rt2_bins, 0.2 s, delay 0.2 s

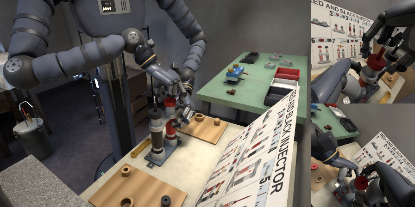R 424 42 193, 0 0 -100, 75 66 0, 48, tips 14 16 124, 24 78 125, 7 78 125, -10 41 62, -21 39 57. L 427 48 104, 7 -82 -57, -100 -9 0, 30, tips 16 -24 124, 24 -68 125, 7 -69 125, -10 -43 56, -22 -41 51. Base. Camera 883 -253 475, -78 41 -47, 49 87 -6

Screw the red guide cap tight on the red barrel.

0 129 129 128 128 128 128 159 128 128 128 128 127 128 128 127 128 128 128 128 128 128 128 128 128 128 128 128 128 215 128 128 128 128 128 128 128 128 128 128 128 128 128 128 128 128 128 128
